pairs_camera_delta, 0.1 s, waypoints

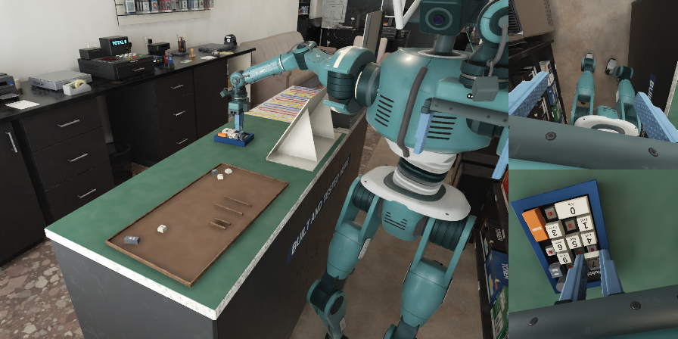R -66 -187 1463, -2 88 48, 39 -43 81, 17. L 335 -20 552, -2 88 48, -72 -35 61, 110. Base. Camera 1440, 2 -88 -48

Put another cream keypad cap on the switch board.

R: position x=-5 y=+11 z=+6 rotation rx=-0.1 ry=-0.7 rz=-0.1 grip=-9 | L: position x=+0 y=+0 z=+0 | base forward=+0 left=+0 turn_left=+0.0
